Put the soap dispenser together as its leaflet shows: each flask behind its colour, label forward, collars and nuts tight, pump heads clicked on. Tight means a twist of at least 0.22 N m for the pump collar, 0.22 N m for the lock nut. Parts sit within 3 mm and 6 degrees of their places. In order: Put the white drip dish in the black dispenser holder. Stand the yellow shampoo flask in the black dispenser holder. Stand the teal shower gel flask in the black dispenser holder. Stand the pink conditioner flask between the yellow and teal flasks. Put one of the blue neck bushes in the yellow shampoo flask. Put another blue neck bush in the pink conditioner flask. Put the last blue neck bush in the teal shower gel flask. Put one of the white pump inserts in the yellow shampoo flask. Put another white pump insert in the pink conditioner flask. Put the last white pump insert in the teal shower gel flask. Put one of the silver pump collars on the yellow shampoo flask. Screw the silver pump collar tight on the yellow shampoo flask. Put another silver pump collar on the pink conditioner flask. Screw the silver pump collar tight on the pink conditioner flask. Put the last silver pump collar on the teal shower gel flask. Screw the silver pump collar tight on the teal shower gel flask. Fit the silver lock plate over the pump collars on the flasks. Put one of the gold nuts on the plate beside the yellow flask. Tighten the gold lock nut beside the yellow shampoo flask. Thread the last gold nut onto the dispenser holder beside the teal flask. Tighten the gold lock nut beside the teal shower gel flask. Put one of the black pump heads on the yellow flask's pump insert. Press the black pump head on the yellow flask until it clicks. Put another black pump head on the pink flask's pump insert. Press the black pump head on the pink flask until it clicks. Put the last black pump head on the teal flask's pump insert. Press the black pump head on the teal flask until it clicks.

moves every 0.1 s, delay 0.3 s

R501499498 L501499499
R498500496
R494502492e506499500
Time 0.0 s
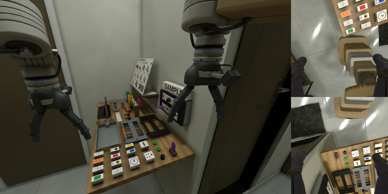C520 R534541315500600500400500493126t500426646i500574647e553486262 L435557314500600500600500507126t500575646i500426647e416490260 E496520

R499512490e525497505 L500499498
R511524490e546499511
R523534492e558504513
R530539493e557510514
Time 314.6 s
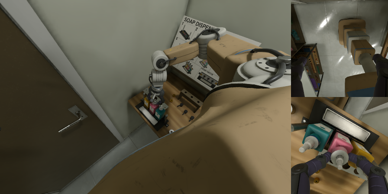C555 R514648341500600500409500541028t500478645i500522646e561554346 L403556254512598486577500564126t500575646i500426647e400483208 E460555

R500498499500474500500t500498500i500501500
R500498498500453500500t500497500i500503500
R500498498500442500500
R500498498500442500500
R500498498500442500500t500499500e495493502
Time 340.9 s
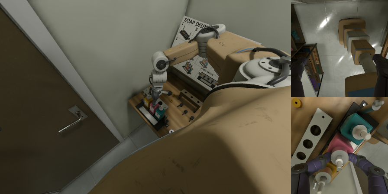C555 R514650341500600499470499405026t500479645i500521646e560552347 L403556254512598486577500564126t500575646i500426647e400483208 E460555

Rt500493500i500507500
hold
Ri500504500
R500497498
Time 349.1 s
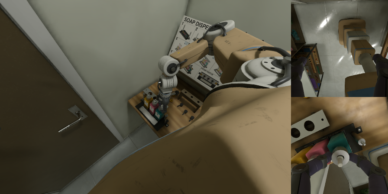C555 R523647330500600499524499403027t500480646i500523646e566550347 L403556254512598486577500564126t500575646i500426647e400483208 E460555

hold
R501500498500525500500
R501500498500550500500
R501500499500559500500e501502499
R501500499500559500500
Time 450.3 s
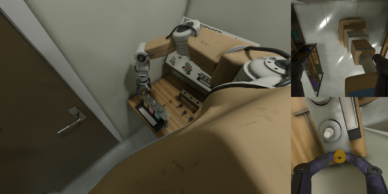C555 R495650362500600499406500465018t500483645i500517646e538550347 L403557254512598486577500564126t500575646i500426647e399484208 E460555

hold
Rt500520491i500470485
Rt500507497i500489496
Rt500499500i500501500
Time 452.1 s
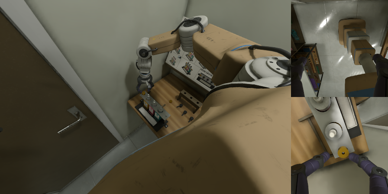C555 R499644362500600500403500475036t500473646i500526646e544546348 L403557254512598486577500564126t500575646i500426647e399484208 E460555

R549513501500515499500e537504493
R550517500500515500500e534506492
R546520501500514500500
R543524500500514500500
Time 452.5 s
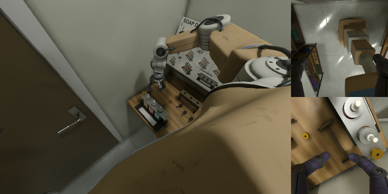C555 R519645363500600500400500496036t500473646i500526646e562546348 L403557254512598486577500564126t500575646i500426647e399484208 E460555

R538531500500514500500
R531534500500514500500
R520532499501511500500
R509525499501508500500
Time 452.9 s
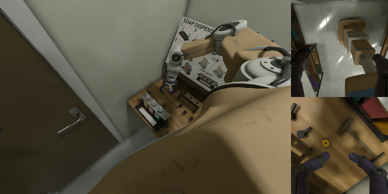C555 R542657364500600499402500521036t500473646i500526646e577551343 L403557254512598486577500564126t500575646i500426647e398484208 E460555

R503513499
hold
hold
hold
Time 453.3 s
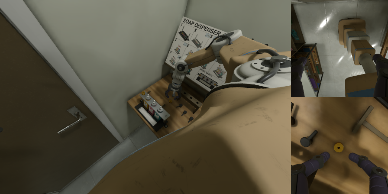C555 R549670364500600499406501535036t500473646i500526646e576557342 L403557254512598486577500564126t500575646i500426647e398484208 E460555

hold
hold
R499499499
hold
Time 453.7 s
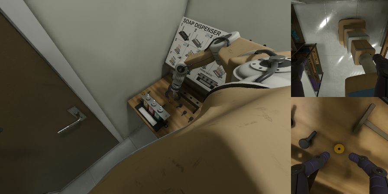C555 R550671364500600499406500535036t500473646i500526646e576557342 L403557254512598486577500564126t500575646i500426647e398484208 E460555

R500498499
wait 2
R501507498
R501515497501500500500
R501517496
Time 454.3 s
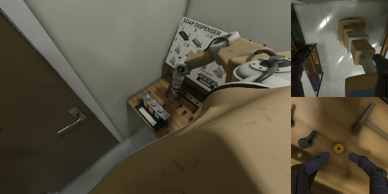C555 R549671364500600499406500535036t500473646i500526646e576557342 L403557254512598486577500564126t500575646i500426647e399484208 E460555

R500515498
R500512499
R500510498
hold
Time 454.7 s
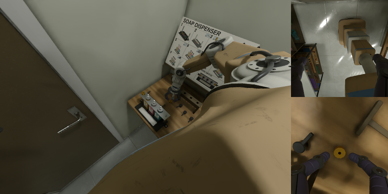C555 R550678364500600500406500535036t500473646i500526646e573562341 L403557254512598486577500564126t500575646i500426647e399484208 E460555

R500500498
hold
hold
Rt500504500i500496500
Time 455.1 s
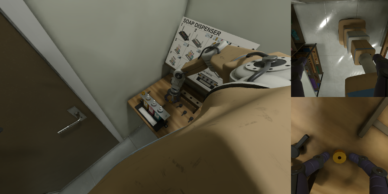C555 R550681364500600500406500535036t500473646i500526646e571564341 L403557254512598486577500564126t500575646i500426647e399484208 E460555

hold
Ri500496500
Rt500504500i500496500
Rt500504500i500496500
Ri500496500
Rt500504500i500496500
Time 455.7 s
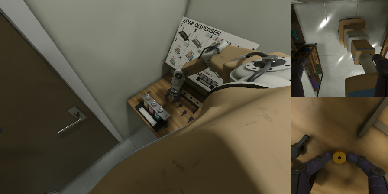C555 R550681364500600500406500535029t500477646i500522646e571564341 L403557254512598486577500564126t500575646i500426647e399484208 E460555

Rt500501500i500497499
Rt500505498i500491497
Rt500509496i500485494
R500494499t500510496i500485494
R500485499t500510497i500485495
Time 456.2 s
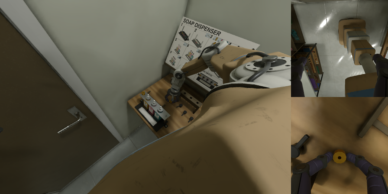C555 R550681364500600500406500535023t500480646i500519646e571564341 L403557254512598486577500564126t500575646i500426647e399484208 E460555

R498474497500495500500i500485495
R493466494500487500500e509476505
R490460489500480500500
R488456484500475500500
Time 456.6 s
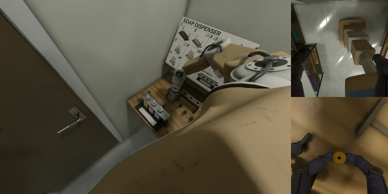C555 R550677364500600500406500534021t500481645i500518646e573563341 L403557254512598486577500564126t500575646i500426647e399484208 E460555

R487455478499472500500
R487456472499471500500
R488462466499472500500
R488468461499472500500
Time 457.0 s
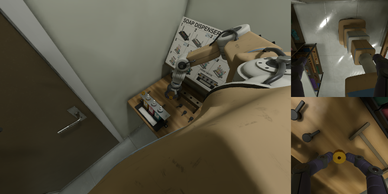C555 R544657357499600501400500497020t500481646i500518646e581549341 L403557254512598486577500564126t500575646i500426647e399484208 E460555

R489475456499472499500
R488481452499471499500
R487489451499477500500e481500508
R486498452499487500500
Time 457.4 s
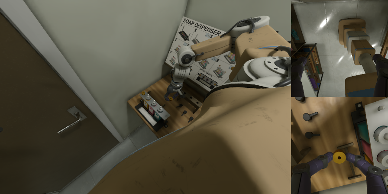C555 R540644344499600501408499461020t500481646i500518646e585545340 L403557254512598486577500564126t500575646i500426647e399484208 E460555

R485506460499494500500
R486511473
R490510485
R496504494500500500500
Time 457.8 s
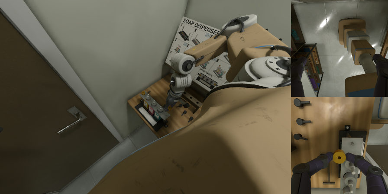C555 R534642324499600500422500437020t500481646i500518646e578545344 L403557254512598486577500564126t500575646i500426647e399484209 E460555

R499499498
hold
hold
R500500499
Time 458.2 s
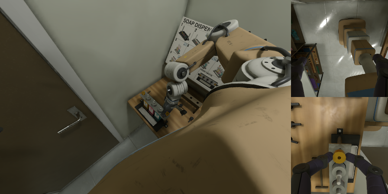C555 R531645319500600500423499436020t500481646i500518646e570549346 L403557254512598486577500564126t500575646i500426647e399484208 E460555

R499502498499500499500
R499504498499500498500
R500504498
R500504498
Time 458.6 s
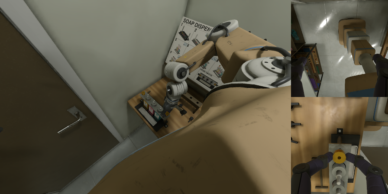C555 R531646319500600500423499436020t500481646i500518646e570549346 L403557254512598486577500564126t500575646i500426647e399484209 E460555

R500504498
R500504498
R501504498
R500503499
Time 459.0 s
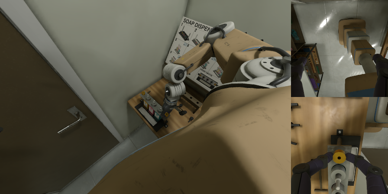C555 R531648319501600499423500436020t500481646i500518646e568551346 L403557254512598486577500564126t500575646i500426647e399484208 E460555

hold
hold
R500499499
hold
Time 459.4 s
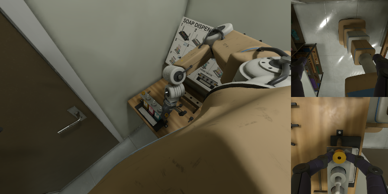C555 R531650319501600499423500436020t500481646i500518646e568552346 L403557254512598486577500564126t500575646i500426647e399484209 E460555

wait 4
Rt500506498i500491497
Rt500501500i500498500
Rt500498500i500502500
Rt500498500i500502500
hold
hold
R498497496
R493495489501500501500
R491494485
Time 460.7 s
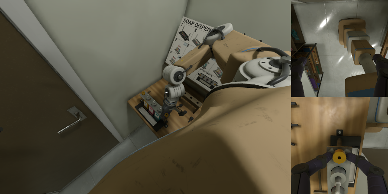C555 R531650319501600499423500436025t500479646i500520646e568552346 L403557254512598486577500564126t500575646i500426647e399484209 E460555

R497496486501499501500
R503497487t500510498
R507497487t500513497
R510498492t500514496
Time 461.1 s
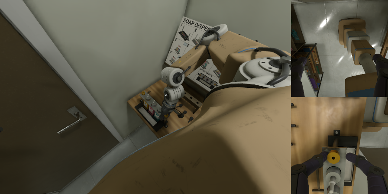C555 R529649315500600500423500436035t500469648i500520646e564553346 L403557254511598486577500564126t500575646i500426647e399484208 E460555

R514499506t500511497
R515499517t500501500i500501500
R508499518t500495501
R501499515t500494502
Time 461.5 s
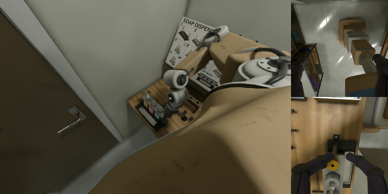C555 R533649313500600500424500436022t500482644i500520646e566554346 L403557254512598486577500564126t500575646i500426647e399484209 E460555

R496498513
R492498514t500498501
R490499514i500490498
R491500513i500486498
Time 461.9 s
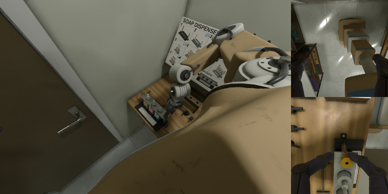C555 R535648320500600499424499435035t500479646i500530648e575551345 L403557254512598486577500564126t500575646i500426647e398484210 E460555

R493500510i500483497
R491499503i500486497
R487498488
R486498479i500502501
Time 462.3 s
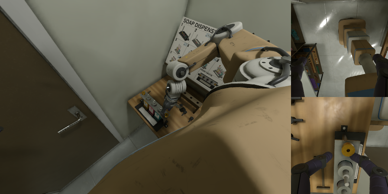C555 R531649325500600500424500436028t500478646i500523647e573550345 L403557254512598486577500564126t500575646i500426647e399484209 E460555

R491498480i500505502e478503504
R498498484i500506502
R504499485
R508499484t500505499i500502500
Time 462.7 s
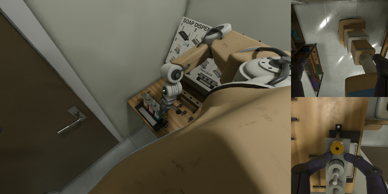C555 R526649320500600500424500436023t500478646i500517646e566552346 L403557254511598486577500564126t500575646i500426647e399484208 E460555

R509499484t500509498
R508499485499501500500t500513497
R508498486t500514497
R510498493t500514497
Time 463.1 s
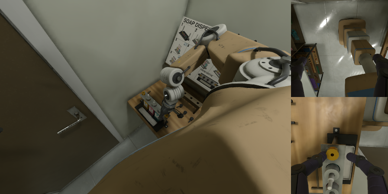C555 R528649315500600501424500435037t500468648i500521647e563553346 L403557254511598486577500564126t500575646i500426647e399484207 E460555

R514499508
R515500518t500498500
R508499518t500495501
R502498514t500494501
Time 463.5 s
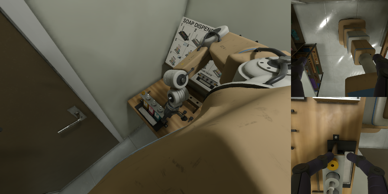C555 R534649314500600500423500436022t500483645i500522647e570553345 L403557254512598486577500564126t500575646i500426647e399484209 E460555

R496498512t500497501
R492499514i500494499
R490499514i500489498
R491499512i500485497
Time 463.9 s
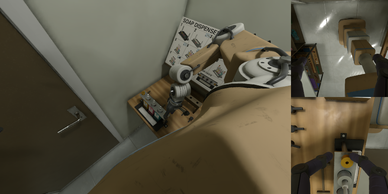C555 R535649320500600499424499435036t500478646i500531648e575551345 L403557254511598486577500564126t500575646i500426647e398484210 E460555

R493499510i500483496
R491499503i500485496
R487499488i500492498
R486499479i500502501
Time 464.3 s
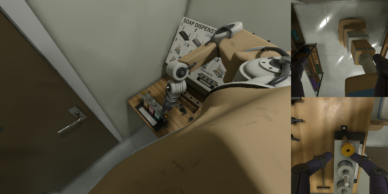C555 R531649325500600500423500436028t500478646i500522646e573550345 L403557254512598486577500564126t500575646i500426647e399484209 E460555

R491498480i500506502
R498498483
R504499485i500504501e493501501
R508499484
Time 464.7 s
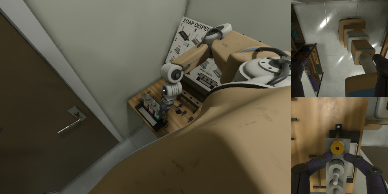C555 R526649320500600500423500436026t500476647i500518646e564553346 L403557254512598486577500564126t500575646i500426647e399484209 E460555

R509498484t500509498
R508498485t500513497
R508499486t500514497
R510499493t500514497
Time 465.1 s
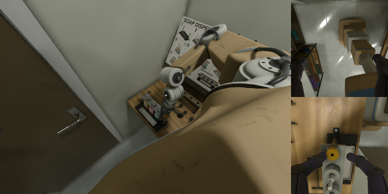C555 R528648315500600501423500436037t500468648i500521647e563553345 L403556254511598486577500564126t500575646i500426647e399484207 E460555

R513499508
R514499518t500498500
R509499518t500495501
R502499514t500494501
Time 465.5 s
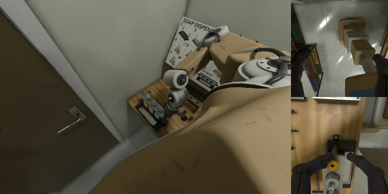C555 R534648314500600500423500436022t500483645i500522647e570553346 L403557254512598486577500564126t500575646i500426647e399484209 E460555

R496498512t500497501
R492498514i500494499
R491499514i500490498
R492500512i500485497
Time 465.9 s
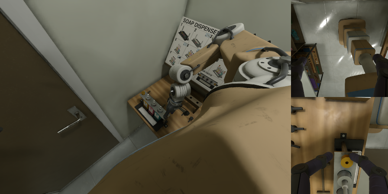C555 R535648319500600499424499435034t500478645i500528648e575551344 L403556254511598486577500564126t500575646i500426647e398484209 E460555

R493499510i500483496
R491499503i500485496
R486499488i500492498
R486498479i500502501
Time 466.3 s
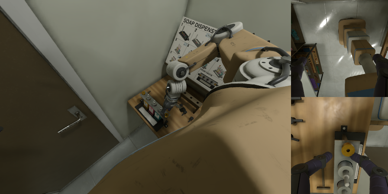C555 R531648325500600500423500436028t500478646i500522646e573550345 L403557254512598486577500564126t500575646i500426647e399484209 E460555

R491498479i500506502
R498499483
R504499485e493501501
R508499484
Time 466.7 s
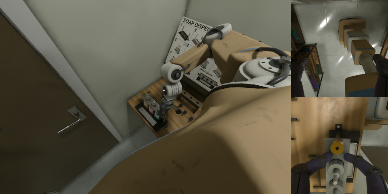C555 R526648320500600500423500436023t500477646i500517645e566552346 L403556254511598486577500564126t500575646i500426647e399484208 E460555

R509498484t500509498
R508498484t500513497
R508499486t500514497
R510499493t500514497
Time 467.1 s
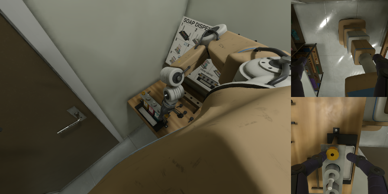C555 R528648315500600501423500436037t500468648i500521646e563553346 L403556254511598486577500564126t500575646i500426647e399484207 E460555

R514499509t500508498
R514499519t500498500
R509499519t500495501
R502499514t500494501
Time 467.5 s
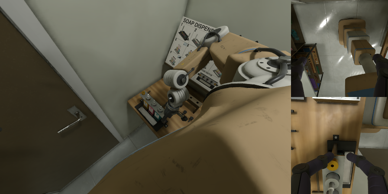C555 R533648313500600500423500436022t500483645i500521646e566554346 L403556254512598486577500564126t500575646i500426647e399484209 E460555

R496498512t500497501
R491498513i500494499
R490499514i500489498
R492500512i500485497
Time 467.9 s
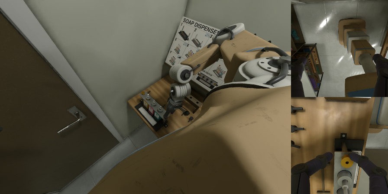C555 R535648320500600499424499435034t500478645i500529648e575551344 L403556254511598486577500564126t500575646i500426647e399484209 E460555

R493500510i500483497
R494499507i500485496
R496498502i500493498
Ri500502500
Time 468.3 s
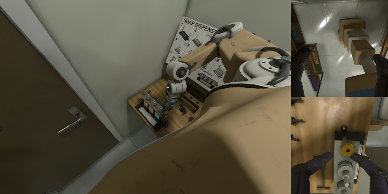C555 R532648324500600500423500436032t500478646i500526647e574550344 L403557254512598486577500564126t500575646i500426647e400484209 E460555

Ri500506502
hold
hold
hold
